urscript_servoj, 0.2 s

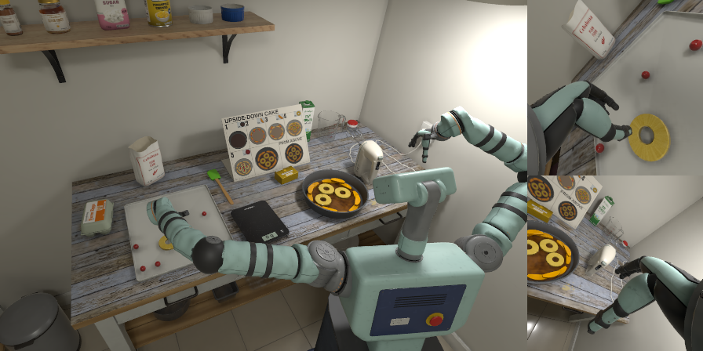R joints 137 81 -76 108 -118 113 -158, 470 -197 342, 0 0 -100, 100 0 0, 81, tips 13 -10 103, 18 89 104, 3 90 105. L joints 102 118 -113 72 128 -45 7, 409 730 69, 0 0 -100, -88 -48 0, 20, tips 13 -16 104, 13 -62 106, 5 -36 62. Torso joints 166. Base. Camera -413 461 964, 78 -9 -62, -9 -100 4
servoj([2.3879, 1.4106, -1.3296, 1.8900, -2.0574, 1.9673, -2.7622]) # right
rq_move(0) # right
set_thumb([0.013, -0.010, 0.103]) # right
set_index([0.018, 0.089, 0.104]) # right
set_middle([0.003, 0.090, 0.105]) # right
servoj([1.7860, 2.0621, -1.9776, 1.2581, 2.2328, -0.7908, 0.1244]) # left
rq_move(191) # left
set_thumb([0.013, -0.016, 0.104]) # left
set_index([0.013, -0.062, 0.106]) # left
set_middle([0.005, -0.036, 0.062]) # left
set_torso([0.166])
set_base([0.000, 0.000, 0.0000])

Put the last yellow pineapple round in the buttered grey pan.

servoj([2.3878, 1.4098, -1.3299, 1.8893, -2.0577, 1.9672, -2.7622]) # right
servoj([1.7610, 2.0425, -2.0263, 1.2633, 2.2608, -0.7106, 0.0822]) # left
rq_move(192) # left
set_index([0.013, -0.062, 0.105]) # left
set_middle([0.005, -0.036, 0.061]) # left
set_base([0.000, 0.000, -0.0001])
